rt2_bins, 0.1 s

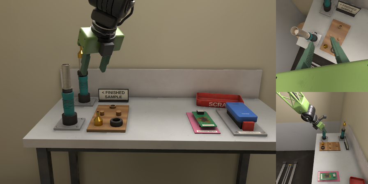R 868 20 175, 53 2 -85, 5 -100 1, 50. Camera 179 312 340, 80 -52 -30, -55 -84 0

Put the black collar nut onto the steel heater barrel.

0 123 123 119 127 138 138 131
